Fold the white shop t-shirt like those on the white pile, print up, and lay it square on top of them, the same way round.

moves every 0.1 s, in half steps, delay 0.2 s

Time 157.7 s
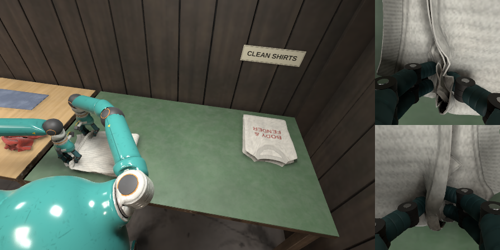C543 R372708440501600501401501511013t500481645i512510648m488513648e431636397 L367708393500600500599500489008t500516646i512493647m488490648e298637370

Ri500492499m500492499 Lm500508499
Rm500492499 Lt500499500m500508499
R503510500m500491499 Lt500488496i500510495m500510495
Rt500511497i500489495m500489495 Lt500476489i500518490m500519489
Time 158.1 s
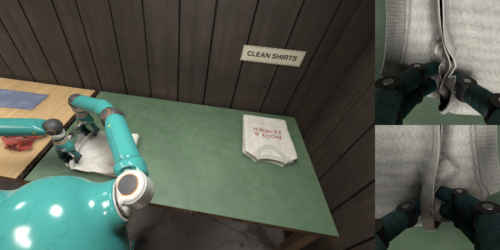C543 R372708440501600500401501511010t500480646i512505648m488508648e431636397 L367708393500600500599500489006t500518646i512496648m488493648e298637370

Rt500523490i500481489m500480489 Lt500466481i500526484m500526483
Rt500533482i500473483m500473483 Lt500468482
Lm500525485
hold
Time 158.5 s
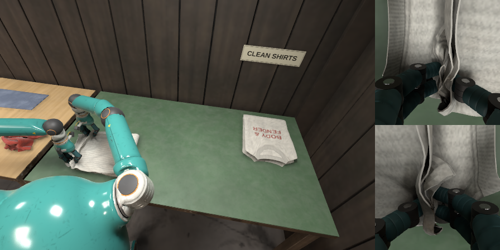C543 R372708440501600500401501511003t500483645i512502647m488504647e432636397 L367708393500600500599500489002t500516645i512497647m488496647e298637370

Rt500530484
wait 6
R503502503 L500500500
R503494503 L500494500500498500500
R504488501 L501488498
R503480500m500476485 L504480498
R504474498499500502500 L506474500
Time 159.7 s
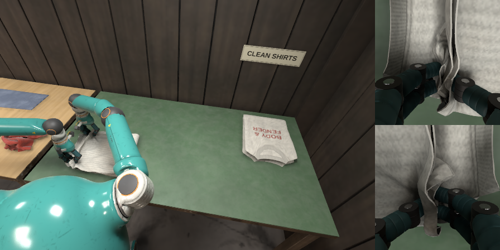C543 R372707440501600500401501511002t500484644i512502647m488503647e432636397 L367708393500600500599500490002t500515645i512497647m488496647e298637370

R506470500 L507470501
R510466501500500503500 L508466499
R513464498 L513464498
R517462499500502503500 L517462499500500503500
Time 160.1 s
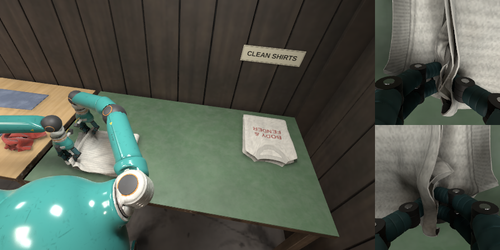C543 R373701440500600500401500511002t500484644i512502647m488503647e435631398 L368701393500600500599500490002t500515645i512497647m488496647e299633370

R521462497499500504500e535464506 L520462498500500506500
R524464497500500506500 L524462497500500506500
R525464498500500506500 L527464496500500506500
R527468496500500506500 L527468496499500507500
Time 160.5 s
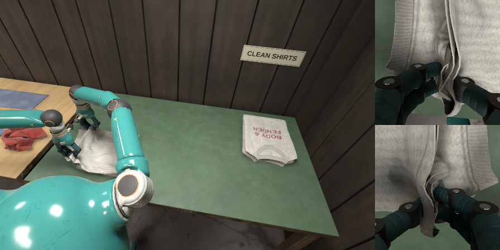C543 R377693439497600500401497511002t500484644i512502647m488503647e443623399 L372693393497600500599503490002t500515645i512497647m488496647e303629373

R525468498500500506500 L527470496500500506500
R523474498500500506500 L524474497500500506500
R518480497499500504500 L518480497500500506500
L508488499
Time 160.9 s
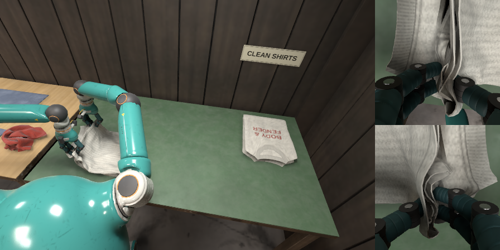C543 R383686439493600501401492511002t500484644i512502647m488503647e452618400 L378686392493600501599507490002t500515645i512497647m488496647e310625377

L503496500
hold
R500500500
hold
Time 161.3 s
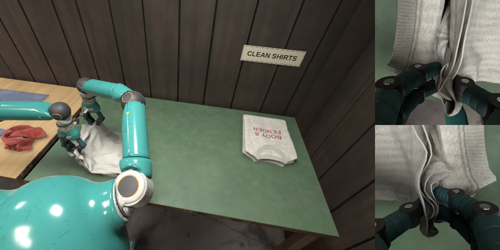C543 R384684439491600500401491511002t500484644i512502647m488503647e454618400 L380684392491600501599509490002t500515645i512497647m488496647e312624377

hold
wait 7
R513488498502500501500 L511488499e512486502
R527476496502500504500 L525476498500502503500
R534470497e539472494 L532470496502502504500
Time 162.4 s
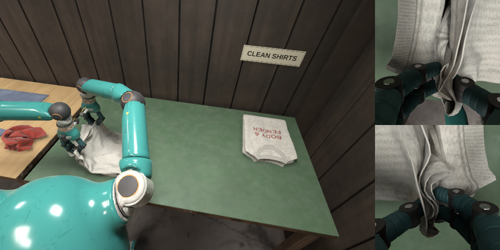C543 R385683438491600501401491511002t500484644i512502647m488503647e455617400 L380683392491600501599509490002t500515645i512497647m488496647e313623378

R534470497502500504500 L534470497502500504500
R532470496500500506500 L531468497500500503500
R532468496499502504500 L532468496499500504500
R534468497499502504500 L534468497500502506500
